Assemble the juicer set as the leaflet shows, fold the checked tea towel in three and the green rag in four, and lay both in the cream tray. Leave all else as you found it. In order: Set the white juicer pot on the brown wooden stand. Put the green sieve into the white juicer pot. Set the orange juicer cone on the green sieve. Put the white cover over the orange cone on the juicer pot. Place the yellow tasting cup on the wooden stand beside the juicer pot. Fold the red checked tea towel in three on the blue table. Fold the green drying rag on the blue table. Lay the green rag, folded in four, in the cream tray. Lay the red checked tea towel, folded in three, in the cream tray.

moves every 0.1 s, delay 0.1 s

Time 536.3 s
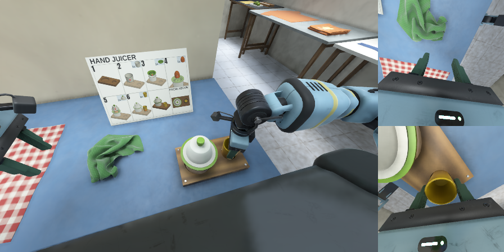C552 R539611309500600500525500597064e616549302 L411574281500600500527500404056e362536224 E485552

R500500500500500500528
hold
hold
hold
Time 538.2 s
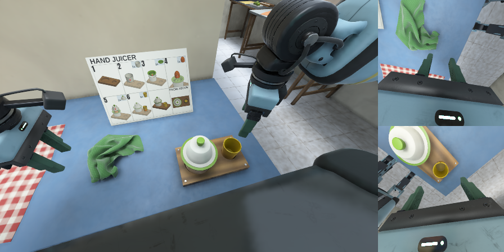C552 R539570309500600500538500592092e615531302 L427571280500600500527500404040e367533235 E485552

R500499501500519500500e500496500
R500499500500518500500
R500499500500518500500
R500499500500518500500
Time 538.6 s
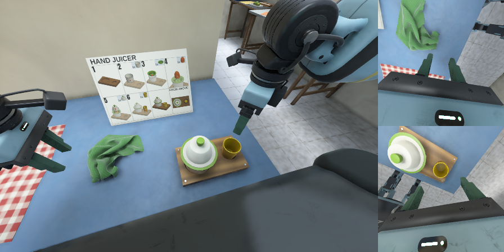C552 R538570310500600500563500578092e614531302 L427571280500600500527500404040e366533235 E485552

R500498501500518500500
R500498501500518500500e499496499
R500499500500518500500
R500499500500518500500
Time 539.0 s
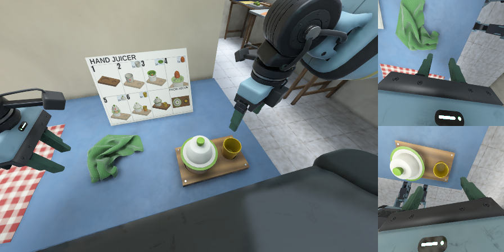C552 R539568309500600500582500557092e615528302 L427570280500600500527500404040e367533235 E485552

R499498501500518500500
R499499501500518500500
R500499500500518500500e502495498
R500500500500518500500
